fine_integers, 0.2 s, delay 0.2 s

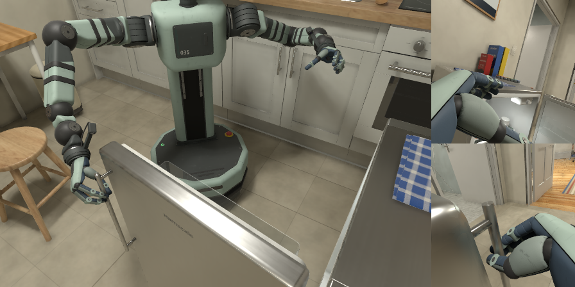R 674 -325 744, 43 72 -54, 86 -52 0, 3, tips 13 31 104, 18 45 106, 3 49 106, -10 47 102. L 424 358 882, 56 -80 -22, -80 -46 -40, 81, tips 13 10 103, 18 -89 104, 3 -89 105, -11 -90 102. Camera 1231 -146 1337, -75 15 -65, 21 98 -3
67441,-32535,74352,-20991,-11881,-11417,296,1317,3113,10394,1758,4455,10551,335,4884,10612,-1021,4653,10173,42449,35777,88199,17230,-14086,17146,8060,1259,1026,10333,1776,-8897,10428,333,-8946,10527,-1057,-9014,10208

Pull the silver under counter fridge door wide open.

61066,-24665,74404,-20635,-12430,-11093,0,1196,3550,10259,1748,4260,10454,342,4483,10505,-999,4585,10126,42413,35752,88234,17226,-14100,17156,8060,1260,1026,10333,1776,-8897,10428,333,-8946,10527,-1057,-9014,10208
